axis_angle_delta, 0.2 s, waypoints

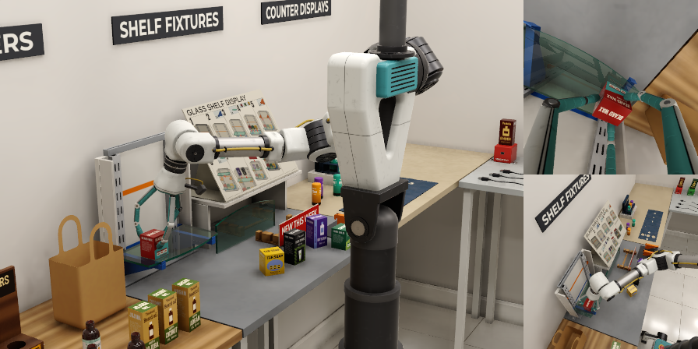R 654 -4 125, 28 12 -95, -6 99 11, 55, tips 0 -31 199, 30 18 199, -31 19 199. Base. Camera -739 1393 837, 57 -77 -27, -80 -59 -1

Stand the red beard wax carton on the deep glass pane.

position: 0.0 0.0 0.0; gripper: 5.7; thumb: 0.0 -0.1 0.0; index: 0.1 0.1 0.0; middle: 0.0 0.1 0.0
base: 0.0 0.0 0.0
